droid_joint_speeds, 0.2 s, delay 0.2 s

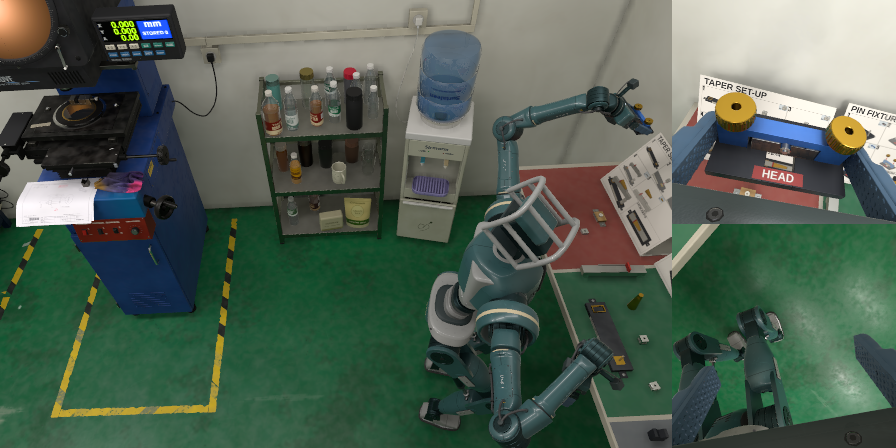R joints 13 94 25 135 -58 112 -116, 244 -332 212, 0 1 -100, -21 -98 -1, 110. L joints 22 135 18 87 -69 74 25, 383 471 558, 81 30 -51, 34 -94 -3, 99. Torso joints 337. Base. Camera -226 -1044 1654, -18 61 -77, 97 24 -3

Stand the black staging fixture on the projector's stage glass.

[0.01, -0.01, 0.01, 0.01, 0.01, 0.01, 0.01, 0.00, 0.03, -0.02, -0.01, 0.02, -0.01, -0.01, 0.01, 0.27, 0.000, -0.082, 0.000, 0.08]
